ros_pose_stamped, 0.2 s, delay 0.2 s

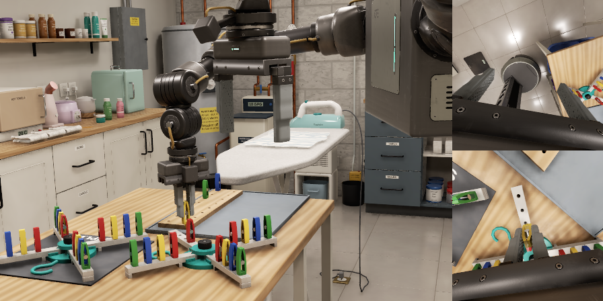R 534 -239 87, 0 -1 -100, -87 -50 0, 15. L 384 312 354, 0 0 -100, 60 -80 0, 110. Base. Camera 400 1124 469, 2 -98 -17, -100 -2 -3
right_pose: {position: {x: 0.5341, y: -0.2391, z: 0.0868}, orientation: {x: 0.866, y: -0.500, z: 0.001, w: 0.002}}
right_gripper: {position: 0.0148}
left_pose: {position: {x: 0.3838, y: 0.3125, z: 0.3544}, orientation: {x: 0.949, y: 0.315, z: -0.001, w: 0.001}}
left_gripper: {position: 0.1100}
base: {forward: 0.0000, left: 0.0000, turn_left: 0.000}

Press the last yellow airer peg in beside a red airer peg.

right_pose: {position: {x: 0.5358, y: -0.2315, z: 0.0809}, orientation: {x: 0.864, y: -0.504, z: 0.001, w: -0.004}}
right_gripper: {position: 0.0000}
left_pose: {position: {x: 0.3834, y: 0.3116, z: 0.3547}, orientation: {x: 0.949, y: 0.315, z: -0.001, w: 0.001}}
